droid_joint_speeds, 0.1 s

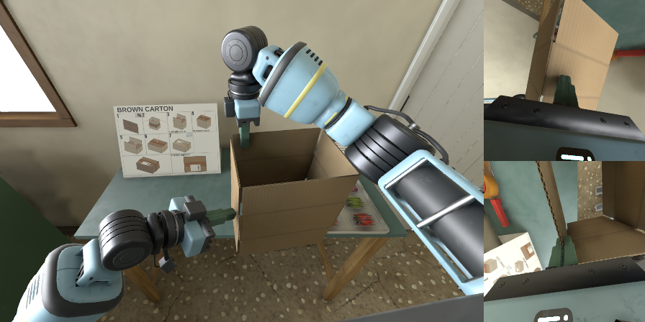R joints 96 12 -60 72 75 -116 -35, 531 -80 329, 0 0 -100, -100 -1 0, 3. L joints 38 27 -44 129 47 -56 0, 388 -24 231, 38 -83 -40, 91 42 0, 0. Torso joints 503. Base. Head -9 40. Camera 116 -12 618, 76 -11 -64, -15 -99 0

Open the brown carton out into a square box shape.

[0.00, 0.00, 0.00, 0.00, 0.00, 0.00, 0.01, 1.00, -0.13, -0.84, -0.30, -0.18, -1.36, -0.38, 0.60, 1.00, 0.000, 0.000, 0.000, 0.00, 0.00, 0.00]
